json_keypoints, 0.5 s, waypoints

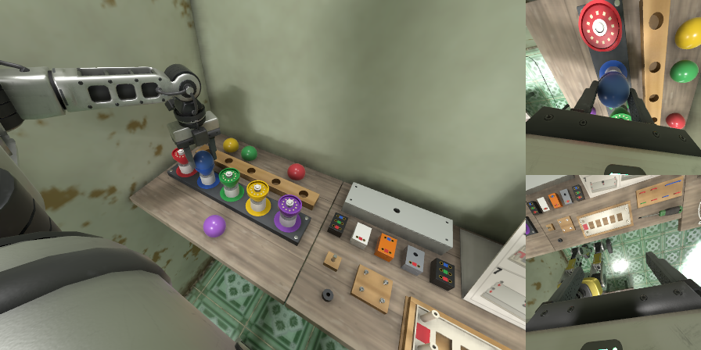R 265 -305 1212, 0 0 -100, 0 -100 0, 110. L 388 424 928, 0 0 -100, 92 -39 0, 51. Base. Head 33 46. Camera 108 44 1318, 58 38 -72, 55 -84 0
{"right": {"points": [264.9, -305.4, 1331.6, 265.1, -240.4, 1211.6, 265.0, -370.4, 1211.6]}, "left": {"points": [387.3, 424.2, 1047.6, 420.7, 410.3, 927.7, 354.9, 437.8, 927.4]}, "base": [0.0, 0.0, 0.000], "head": [0.578, 0.798]}

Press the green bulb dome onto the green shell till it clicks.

{"right": {"points": [264.7, -305.2, 1331.3, 264.8, -240.2, 1211.3, 264.8, -370.2, 1211.3]}, "left": {"points": [388.6, 425.1, 1053.6, 428.1, 407.7, 933.6, 348.4, 441.0, 933.7]}, "base": [-0.1, 0.0, 0.000], "head": [0.577, 0.798]}
